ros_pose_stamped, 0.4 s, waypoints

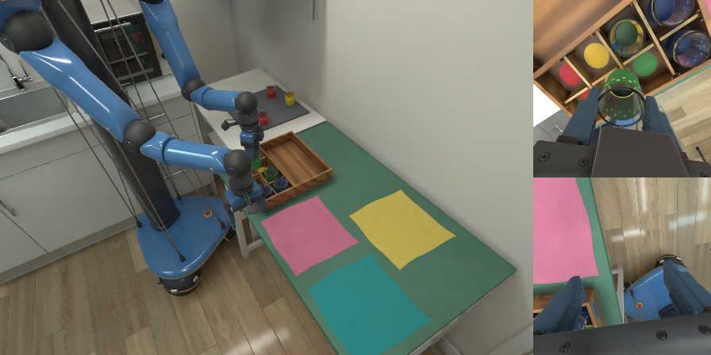R 636 -151 162, 0 0 -100, -50 -87 0, 94. L 498 111 159, 0 1 -100, 24 -97 -1, 53. Base. Camera 1019 -601 920, -39 58 -71, 87 49 -7
right_pose: {position: {x: 0.6360, y: -0.1511, z: 0.1615}, orientation: {x: 0.966, y: -0.258, z: 0.000, w: 0.001}}
right_gripper: {position: 0.0940}
left_pose: {position: {x: 0.4985, y: 0.1112, z: 0.1588}, orientation: {x: -0.993, y: -0.121, z: -0.001, w: 0.003}}
left_gripper: {position: 0.0529}
base: {forward: 0.0000, left: 0.0000, turn_left: 0.000}

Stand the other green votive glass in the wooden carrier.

right_pose: {position: {x: 0.6359, y: -0.1510, z: 0.1618}, orientation: {x: 0.966, y: -0.258, z: -0.001, w: 0.001}}
left_pose: {position: {x: 0.5208, y: 0.0721, z: 0.1436}, orientation: {x: -0.993, y: -0.120, z: -0.003, w: 0.000}}
left_gripper: {position: 0.0482}
base: {forward: 0.0000, left: 0.0001, turn_left: 0.000}
